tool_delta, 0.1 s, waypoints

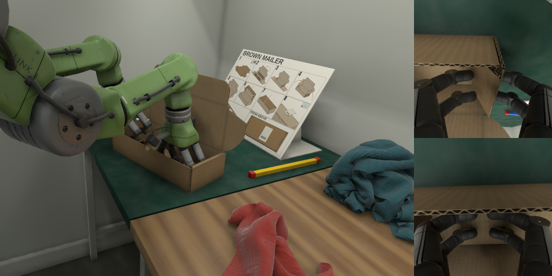R -33 372 671, 9 99 10, -76 0 65, 12, tips 18 -15 126, 18 14 126, -18 17 130, -18 -17 131. L -179 339 801, 25 92 30, -76 0 65, 28, tips 18 23 130, 18 -21 128, -18 -17 127, -18 24 130. Base. Camera 371, 4 38 93, 100 -9 0

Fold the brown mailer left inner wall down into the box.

R504498511500499500507t500497504i500504504m500499500r500500500 L487498494500481500508t500501501i500494503m500495504r500503501 B500500500
